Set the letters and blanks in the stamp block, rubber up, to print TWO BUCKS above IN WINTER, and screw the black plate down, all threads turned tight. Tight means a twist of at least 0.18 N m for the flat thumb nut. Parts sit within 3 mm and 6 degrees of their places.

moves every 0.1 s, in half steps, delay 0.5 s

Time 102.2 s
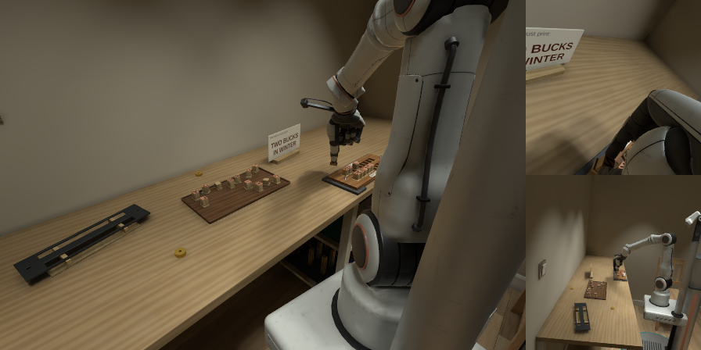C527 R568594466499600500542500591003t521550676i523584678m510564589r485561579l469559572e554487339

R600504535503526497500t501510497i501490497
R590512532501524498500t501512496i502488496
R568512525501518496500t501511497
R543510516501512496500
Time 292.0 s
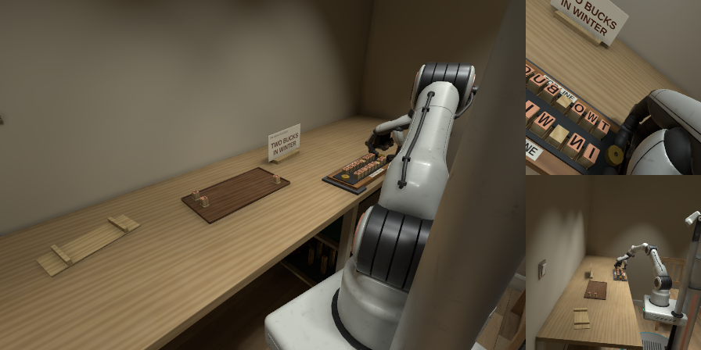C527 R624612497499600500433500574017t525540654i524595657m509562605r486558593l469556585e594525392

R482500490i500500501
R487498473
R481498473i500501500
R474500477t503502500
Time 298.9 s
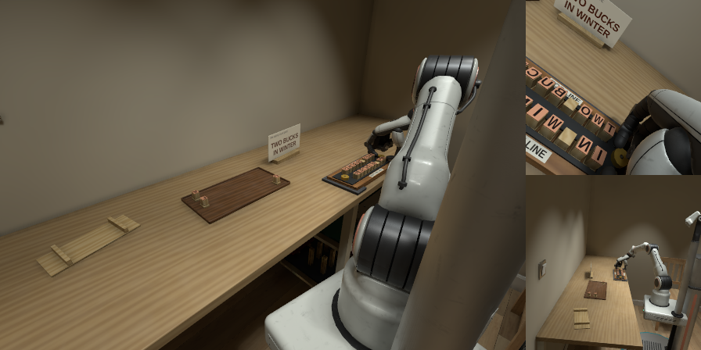C527 R622612495499600500433499574016t526541655i524595657m509562605r486558593l469556585e593521390

R458498548
R458500529i500500499
R482500490i500501500
R488498471i500501500
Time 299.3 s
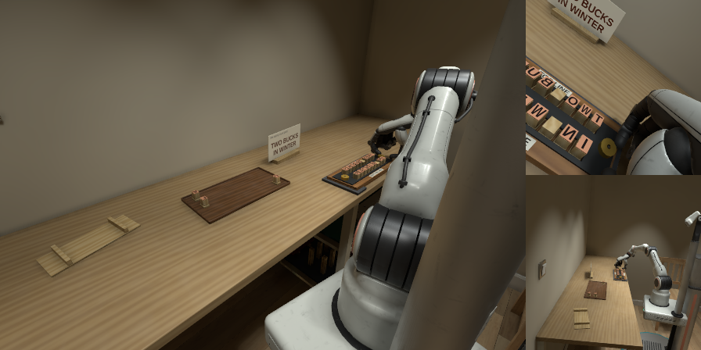C527 R627612498499600500433500574017t525540655i524595657m509562605r486558593l469556585e596528393

R480500471t503500500
R470500476t505501500
R472498483t505502499
R496500472t506504499
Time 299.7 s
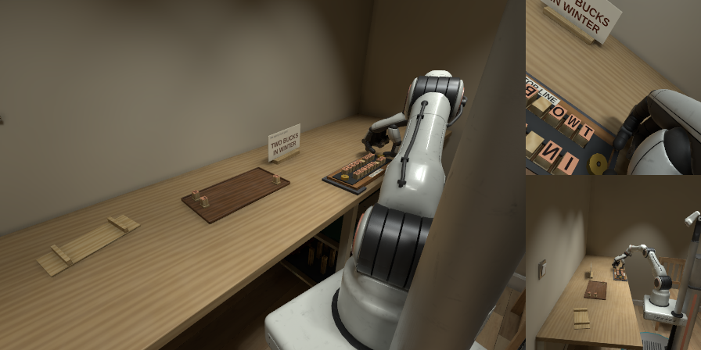C527 R622612503500600499433500574016t521540655i524593656m509562605r486558593l469556585e594530396

R522500463t504506499
R529498480t500502500
R519498508t498500500
R521500519
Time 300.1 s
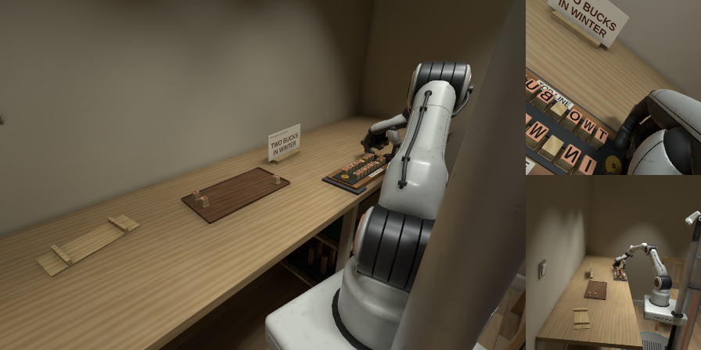C527 R619612499500600500433500574020t522536656i524594656m509562605r486558593l469556585e592524393

R526498517
R527496506t499499500i500498500
R527496500
R515496498i500497499
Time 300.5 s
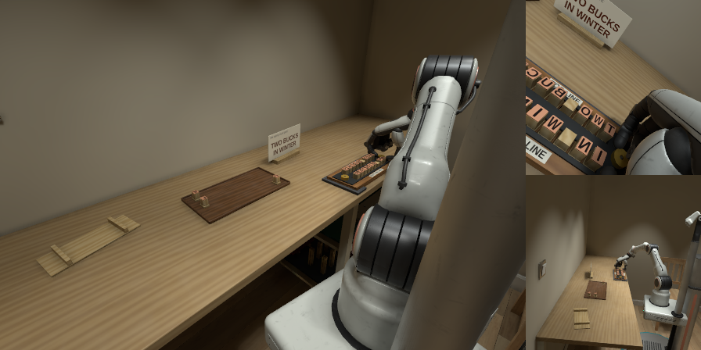C527 R622612495499600500433499574016t526541655i524594657m509562605r486558593l469556585e593521390

R505498497
Ri500498499
hold
R493498502
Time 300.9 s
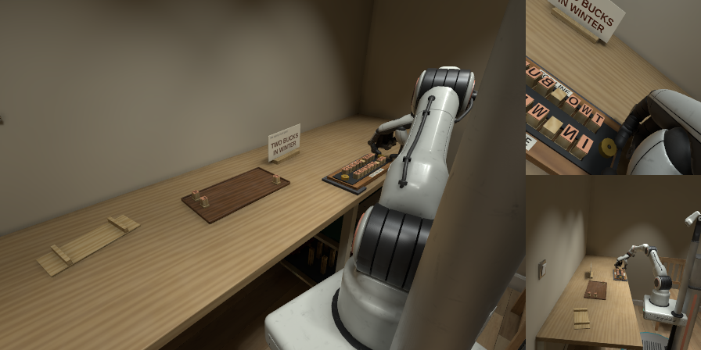C527 R627612498499600500433500574017t524540654i524595657m509562605r486558593l469556585e596528393

R473498527
R452498548
R460500527i500501500
R482500490
R488498471
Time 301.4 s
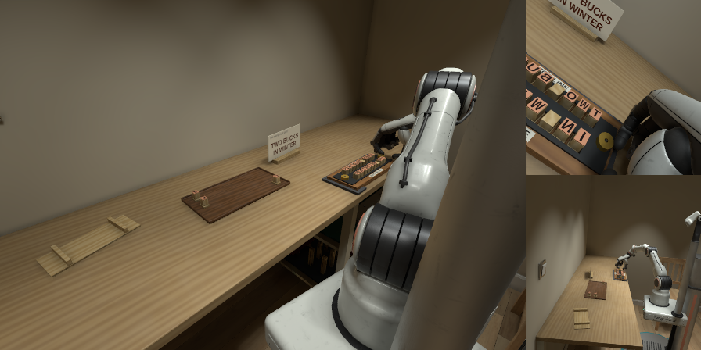C527 R629612498499600500433500574016t524540654i524593656m509562605r486558593l469556585e597529393

R482500471t503501500
R472500477t505502500
R473500485
R498500493t505506499
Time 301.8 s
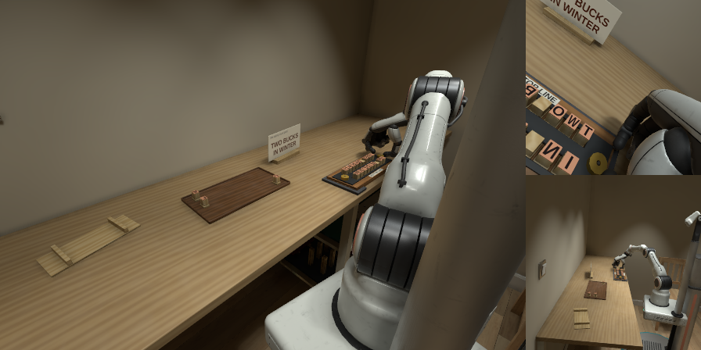C527 R622612504500600499433501574017t522539655i524593656m509562605r486558593l469556585e594530396

R522500496500498500500
R524500497500488500500t501506498
R509498499500474500500t499504499
R500498500500468500500t498500500
